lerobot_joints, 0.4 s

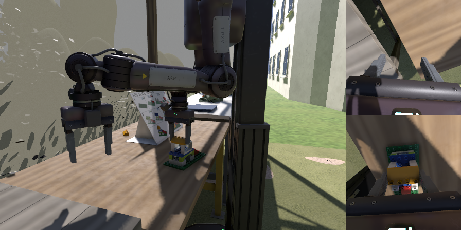R joints -9 22 -66 110 -12 -86 22, 156 16 844, 0 0 -100, 85 -53 -1, 63. L joints -8 -7 26 110 -17 -99 -60, 373 341 910, 0 0 -100, -77 -64 -1, 75. Torso joints 880. Base. Camera 147 837 1106, 4 -98 -19, -100 -4 -1
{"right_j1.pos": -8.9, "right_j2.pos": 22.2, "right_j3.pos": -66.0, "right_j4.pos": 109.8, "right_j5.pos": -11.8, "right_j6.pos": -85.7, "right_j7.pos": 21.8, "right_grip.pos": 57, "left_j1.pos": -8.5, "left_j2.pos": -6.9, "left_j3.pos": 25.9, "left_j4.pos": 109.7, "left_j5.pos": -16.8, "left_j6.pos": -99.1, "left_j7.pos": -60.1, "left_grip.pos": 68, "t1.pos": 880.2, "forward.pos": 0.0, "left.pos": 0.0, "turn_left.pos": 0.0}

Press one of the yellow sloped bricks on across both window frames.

{"right_j1.pos": -8.5, "right_j2.pos": 22.0, "right_j3.pos": -66.3, "right_j4.pos": 109.3, "right_j5.pos": -11.7, "right_j6.pos": -86.0, "right_j7.pos": 22.0, "right_grip.pos": 68, "left_j1.pos": -8.5, "left_j2.pos": -7.0, "left_j3.pos": 25.9, "left_j4.pos": 109.8, "left_j5.pos": -16.8, "left_j6.pos": -99.1, "left_j7.pos": -60.1, "left_grip.pos": 68, "t1.pos": 880.3, "forward.pos": 0.0, "left.pos": 0.0, "turn_left.pos": 0.0}
